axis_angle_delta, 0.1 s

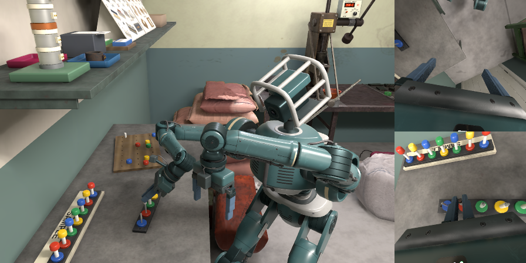R 496 -289 88, 54 -46 -70, -64 -77 1, 11. L 492 43 231, 0 0 -100, 0 100 0, 110. Base. Camera 1004 509 752, -64 -66 -40, -72 70 0

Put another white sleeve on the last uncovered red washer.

right position: 0.0 0.0 -1.1; gripper: 0.8
left position: 0.0 0.0 0.1
base: 0.0 0.0 0.0
